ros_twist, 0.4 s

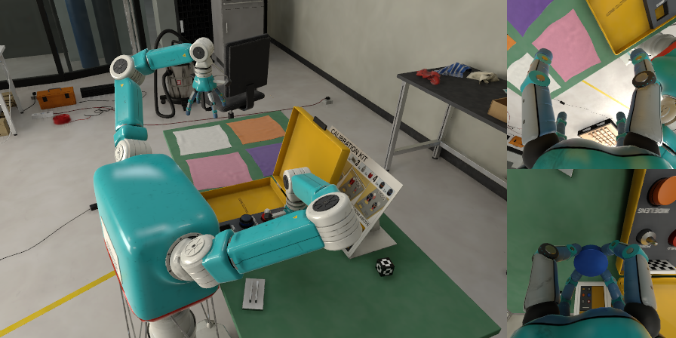R 385 -183 119, 0 0 -100, 82 57 0, 41, tips 0 -28 122, 27 0 121, 0 27 121, -28 0 121. L 350 334 358, 0 0 -100, 0 -100 0, 126, tips 0 73 123, 73 0 123, 0 -73 123, -73 0 123. Base. Camera -164 -861 952, 42 71 -56, 86 -52 -1

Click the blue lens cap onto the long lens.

right_twist: {linear: {x: -0.046, y: 0.194, z: -0.001}, angular: {x: 0.00, y: 0.00, z: 0.00}}
right_gripper: {position: 0.026}
right_thumb: {thumb_x: 0.000, thumb_y: 0.000, thumb_z: 0.000}
right_index: {index_x: 0.000, index_y: 0.000, index_z: 0.000}
right_middle: {middle_x: 0.000, middle_y: 0.000, middle_z: 0.000}
right_ring: {ring_x: 0.000, ring_y: 0.000, ring_z: 0.000}
left_twist: {linear: {x: 0.000, y: 0.000, z: 0.000}, angular: {x: 0.00, y: 0.00, z: 0.00}}
left_gripper: {position: 0.126}
left_thumb: {thumb_x: 0.000, thumb_y: 0.000, thumb_z: 0.000}
left_index: {index_x: 0.000, index_y: 0.000, index_z: 0.000}
left_middle: {middle_x: 0.000, middle_y: 0.000, middle_z: 0.000}
left_ring: {ring_x: 0.000, ring_y: 0.000, ring_z: 0.000}
cmd_vel: {linear: {x: 0.000, y: 0.000}, angular: {z: 0.000}}
